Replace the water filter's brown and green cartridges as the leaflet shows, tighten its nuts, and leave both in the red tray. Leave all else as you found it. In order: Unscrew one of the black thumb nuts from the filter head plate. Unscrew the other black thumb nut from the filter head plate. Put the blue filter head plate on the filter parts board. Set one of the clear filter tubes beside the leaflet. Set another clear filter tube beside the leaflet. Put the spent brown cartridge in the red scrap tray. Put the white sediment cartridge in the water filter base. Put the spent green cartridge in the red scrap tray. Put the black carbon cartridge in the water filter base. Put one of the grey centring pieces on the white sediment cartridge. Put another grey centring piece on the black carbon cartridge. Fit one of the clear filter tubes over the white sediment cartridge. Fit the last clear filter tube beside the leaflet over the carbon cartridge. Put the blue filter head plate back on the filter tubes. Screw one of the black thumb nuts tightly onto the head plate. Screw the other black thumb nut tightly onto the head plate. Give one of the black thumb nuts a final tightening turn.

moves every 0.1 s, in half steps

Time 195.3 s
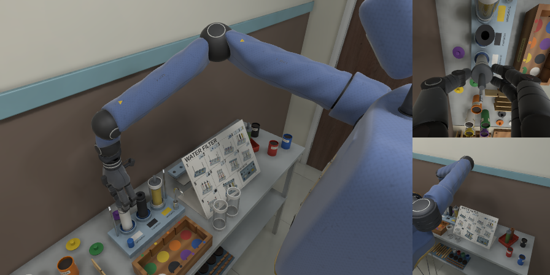C535 R425696423500600500576500435040t500468677i515530677m485531678e512563471

R502508497
R502510497
R501510498
R500508497
R501498498
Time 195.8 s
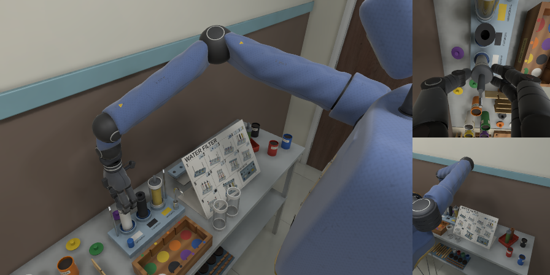C535 R425699423500600500576500435040t500468677i515530677m485531678e512565471

hold
R501496498
hold
Rt500509497i500496499
hold
hold
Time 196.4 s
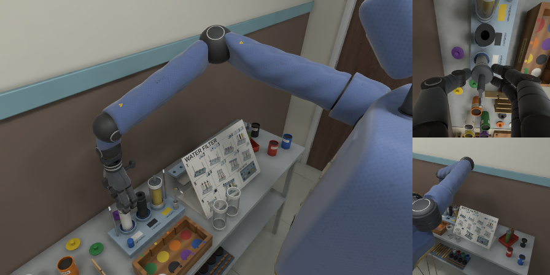C535 R425698423500600500576500435040t500469676i515530677m485531678e512565471

R500492497
R500486497
R502482497
R502484497
R501488498
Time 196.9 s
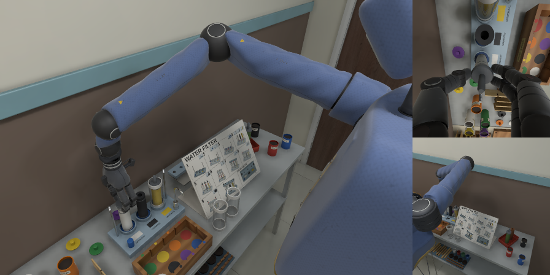C535 R425696423500600500576500435040t500469676i515530677m485531678e512563471

hold
hold
hold
R497494493
R494490491
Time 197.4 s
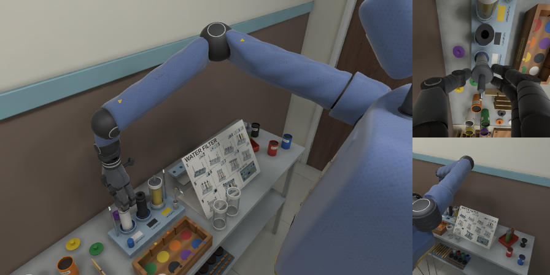C535 R424695423500600500576500435040t500469676i515530677m485531678e512563471

R494488491501500498500
R496492492
hold
hold
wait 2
R501496498
